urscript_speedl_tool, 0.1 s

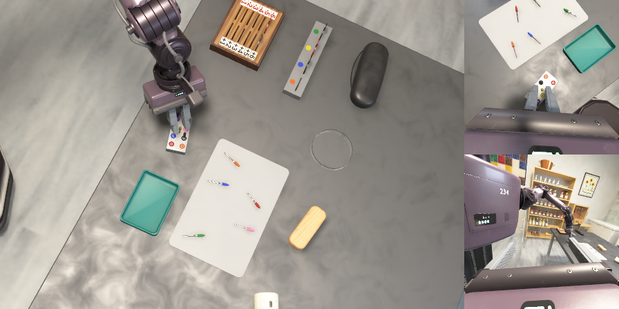R -509 1109 275, 55 7 83, 81 -27 -52, 110. L 76 1343 559, 17 92 -35, -90 0 -43, 14. Camera 1388, 12 93 35, 99 -13 0

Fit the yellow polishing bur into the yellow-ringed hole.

speedl(in_tool([0.000, 0.000, 0.000, 0.00, 0.00, 0.00]), a=5) # right
rq_move(0) # right
speedl(in_tool([0.000, 0.000, 0.000, 0.00, 0.00, 0.00]), a=5) # left
rq_move(255) # left
